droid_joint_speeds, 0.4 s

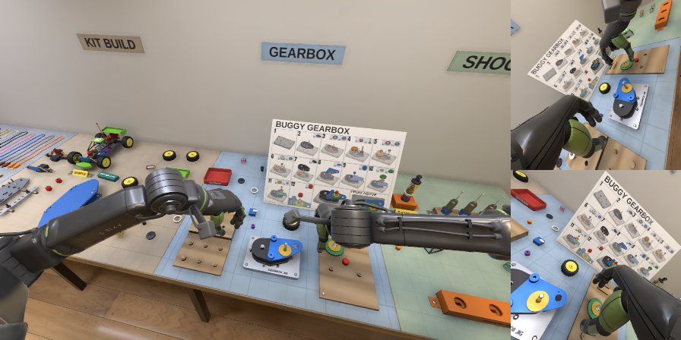R joints 88 33 -109 115 39 -73 97, 475 -81 107, 3 0 -100, 100 0 3, 69, tips 15 5 125, 24 88 126, 6 89 126, -10 40 66, -21 39 59. L joints 41 53 -46 127 -126 71 -159, 422 155 143, 2 0 -100, -79 62 -1, 24, tips 15 -27 125, 24 -66 125, 6 -66 125, -10 -40 66, -22 -39 60. Torso joints 447. Base. Camera 106 18 625, 74 16 -65, 21 -98 0

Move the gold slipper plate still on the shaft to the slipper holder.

[0.04, -0.19, 0.05, 0.06, 0.04, -0.21, 0.14, 0.29, 0.000, 0.000, 0.000, 0.000, 0.000, 0.000, 0.000, 0.000, 0.000, 0.000, 0.000, 0.000, 0.000, 0.000, 0.000, 0.01, 0.00, 0.00, 0.00, 0.01, 0.01, 0.00, 0.75, 0.000, 0.000, 0.000, 0.000, 0.000, 0.000, 0.000, 0.000, 0.000, 0.000, 0.000, 0.000, 0.000, 0.000, 0.000, -0.004, 0.000, 0.000, 0.000]
